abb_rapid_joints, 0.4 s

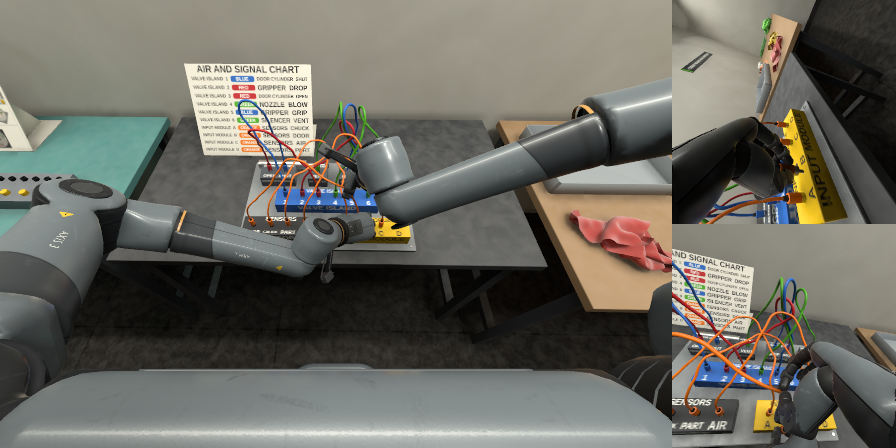R joints 94 57 -112 128 38 -59 143, 519 -27 240, 3 36 -93, 91 -39 -12, 0, tips 17 37 107, 24 51 109, 6 45 63, -14 42 56. L joints 60 41 -103 105 -13 -38 51, 492 -53 104, 56 6 -82, -22 97 -8, 4, tips 15 -38 123, 25 -59 125, 6 -59 124, -13 -53 121. Torso joints 773. Base. Head 0 57. Camera 120 0 714, 54 0 -84, 0 -100 0
T_ROB_R: MoveAbsJ [93.5,57.1,-111.6,128.1,38.4,-59.3,143.1], vmax, fine, tool0;
T_ROB_R: g_MoveTo 0.0;
T_ROB_R: Set_thumb [17.3,36.8,107.5];
T_ROB_R: Set_index [24.3,50.9,109.0];
T_ROB_R: Set_middle [5.6,45.1,63.5];
T_ROB_R: Set_ring [-13.5,42.4,56.2];
T_ROB_L: MoveAbsJ [59.7,41.0,-103.2,105.3,-12.9,-38.2,51.0], vmax, fine, tool0;
T_ROB_L: g_MoveTo 4.2;
T_ROB_L: Set_thumb [15.5,-38.3,122.5];
T_ROB_L: Set_index [24.6,-59.2,125.0];
T_ROB_L: Set_middle [5.6,-58.7,124.5];
T_ROB_L: Set_ring [-13.1,-52.8,120.8];
Set_torso [772.7];
Set_base [0.0,0.0,0.0];
Set_head [0.0,57.3];

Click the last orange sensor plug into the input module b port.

T_ROB_R: MoveAbsJ [93.9,57.8,-111.3,126.0,40.2,-57.4,140.4], vmax, fine, tool0;
T_ROB_R: Set_thumb [17.8,43.3,104.5];
T_ROB_R: Set_index [23.3,45.0,105.1];
T_ROB_R: Set_middle [5.6,45.1,63.4];
T_ROB_R: Set_ring [-13.4,42.5,56.1];
T_ROB_L: MoveAbsJ [53.1,41.0,-98.8,101.1,-31.1,-35.7,56.5], vmax, fine, tool0;
T_ROB_L: g_MoveTo 0.0;
T_ROB_L: Set_thumb [23.7,-71.3,105.4];
T_ROB_L: Set_index [22.6,-36.1,114.6];
T_ROB_L: Set_middle [5.6,-46.5,118.5];
T_ROB_L: Set_ring [-13.4,-52.7,120.8];
